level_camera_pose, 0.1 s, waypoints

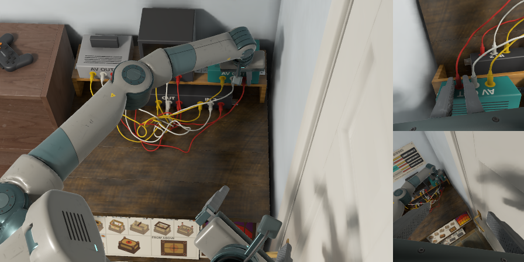R 82 850 389, 22 69 69, 73 36 -58, 128. L 132 1391 1124, 10 96 26, -99 9 6, 20. Base. Camera 1527, -1 83 56, 100 1 0
R521713347522569569573536442128 L533848531510596526401509506020 B500500500

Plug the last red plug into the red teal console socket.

R520713347521569569573535442128 L530840528509596526400508505021
